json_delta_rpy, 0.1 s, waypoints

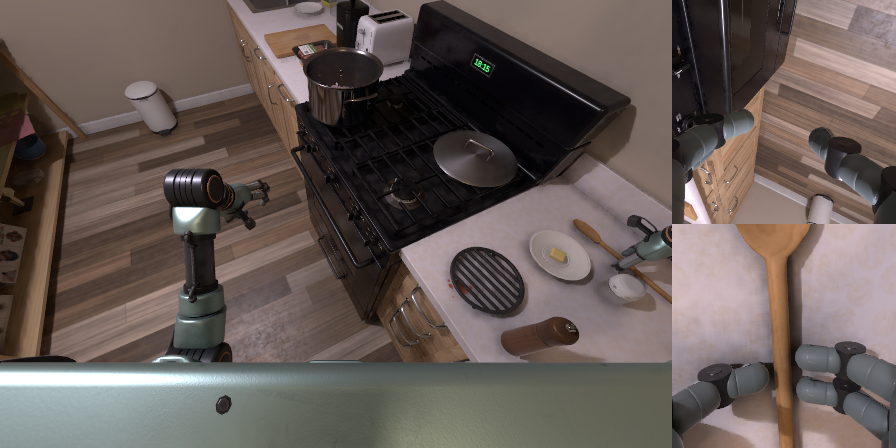R 413 -777 922, 10 -18 -98, 46 -87 20, 16, tips 0 -18 130, 12 15 130, -12 15 131. L 524 220 1020, 49 -7 -87, -52 78 -36, 51, tips 0 26 145, 12 -28 146, -12 -57 147. Base. Head 0 57. Camera 123 -2 1559, 54 0 -84, 0 -100 0

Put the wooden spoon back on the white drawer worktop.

{"right": {"position": {"x": 0.4, "y": 0.6, "z": 8.8}, "rotation": {"roll": 0.2, "pitch": 0.0, "yaw": -0.1}, "grip": 0.18, "thumb": {"thumb_x": 0.0, "thumb_y": -2.3, "thumb_z": 0.0}, "index": {"index_x": 0.0, "index_y": 4.6, "index_z": 0.0}, "middle": {"middle_x": 0.0, "middle_y": 4.6, "middle_z": 0.0}}, "left": {"position": {"x": 0.0, "y": 0.0, "z": -0.1}, "thumb": {"thumb_x": 0.0, "thumb_y": 0.7, "thumb_z": 0.6}, "index": {"index_x": 0.0, "index_y": 0.2, "index_z": 0.0}, "middle": {"middle_x": 0.0, "middle_y": -0.6, "middle_z": -0.3}}, "base": {"forward": -0.3, "left": -0.5, "turn_left": 0.0}, "head": {"pan": 0.8, "tilt": 0.0}}
